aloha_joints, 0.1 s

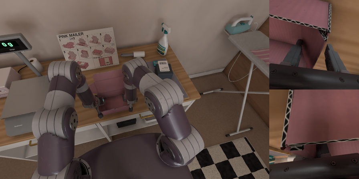R joints -15 51 38 88 20 -36 -7, 530 -109 848, 60 -3 -80, -2 100 -6, 15. L joints -12 61 8 110 -1 -25 13, 505 100 858, 41 -9 -91, 1 100 -10, 54. Torso joints 812. Base. Camera 41 -18 1678, 52 -15 -84, -27 -96 1
[-0.203, 1.066, 0.143, 1.913, -0.012, -0.435, 0.225, 0.58, -0.270, 0.895, 0.671, 1.539, 0.342, -0.629, -0.115, 0.16, 0.812, 0.000, 0.000, 0.000]

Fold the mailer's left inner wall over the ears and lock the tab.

[-0.199, 1.072, 0.184, 1.931, 0.017, -0.614, 0.162, 0.57, -0.270, 0.904, 0.679, 1.534, 0.338, -0.652, -0.118, 0.13, 0.812, 0.000, 0.000, 0.000]
